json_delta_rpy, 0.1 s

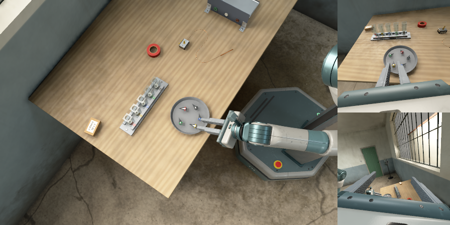R 600 -97 1379, 3 100 -7, 94 -5 -35, 128. L 312 452 871, 71 23 -66, 30 -95 -1, 24. Camera 159 733 2035, 24 -19 -95, -74 -67 -5

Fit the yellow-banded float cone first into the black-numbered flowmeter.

{"left": {"position": {"x": 5.1, "y": 2.4, "z": -9.1}, "rotation": {"roll": 0.3, "pitch": -0.8, "yaw": -0.1}}}
